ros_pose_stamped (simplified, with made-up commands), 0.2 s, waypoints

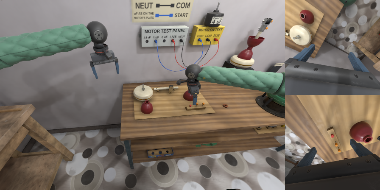R 668 -416 138, -5 -26 -97, 98 -17 0, 110. L 707 136 338, 1 0 -100, -32 95 0, 110. Base. Head -6 41. Camera 146 -10 663, 74 -7 -67, -10 -99 0
right_pose: {position: {x: 0.6685, y: -0.4157, z: 0.1376}, orientation: {x: 0.759, y: 0.637, z: -0.101, w: 0.084}}
right_gripper: {position: 0.1100}
left_pose: {position: {x: 0.7069, y: 0.1360, z: 0.3379}, orientation: {x: -0.161, y: 0.987, z: 0.000, w: 0.004}}
left_gripper: {position: 0.1100}
base: {forward: 0.0000, left: 0.0000, turn_left: 0.000}
head: {pan: -0.100, tilt: 0.724}

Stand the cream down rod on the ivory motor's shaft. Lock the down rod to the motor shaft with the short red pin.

right_pose: {position: {x: 0.6688, y: -0.4155, z: 0.1160}, orientation: {x: 0.760, y: 0.637, z: -0.099, w: 0.085}}
right_gripper: {position: 0.0700}
left_pose: {position: {x: 0.7191, y: 0.1143, z: 0.3238}, orientation: {x: -0.111, y: 0.994, z: -0.011, w: 0.011}}
left_gripper: {position: 0.0700}
head: {pan: -0.101, tilt: 0.724}
